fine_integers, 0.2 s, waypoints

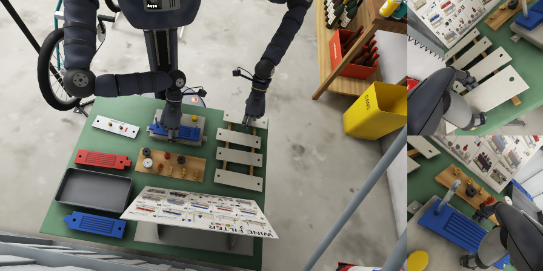R 430 -13 836, 0 0 -100, 93 -36 0, 76, tips 14 2 124, 24 92 126, 6 93 125, -10 41 59, -22 41 54. L 427 291 846, 0 0 -100, -92 38 0, 50, tips 14 -16 124, 23 -81 126, 6 -81 125, -10 -43 56, -22 -42 51. Camera 892 -66 1751, -41 16 -90, 21 97 8
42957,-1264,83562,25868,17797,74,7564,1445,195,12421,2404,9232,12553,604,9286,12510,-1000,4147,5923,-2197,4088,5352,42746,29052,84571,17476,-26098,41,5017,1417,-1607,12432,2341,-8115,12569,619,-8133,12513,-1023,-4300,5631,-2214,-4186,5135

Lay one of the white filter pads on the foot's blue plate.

42968,-1182,83548,26024,17672,21,7720,1505,-84,12412,2403,8983,12557,604,9153,12509,-999,4044,6396,-2095,3900,5676,42740,29013,84525,17426,-26135,27,3521,1636,-4600,11731,2227,-6626,12408,583,-6826,12208,-1038,-4325,5676,-2180,-4189,5143
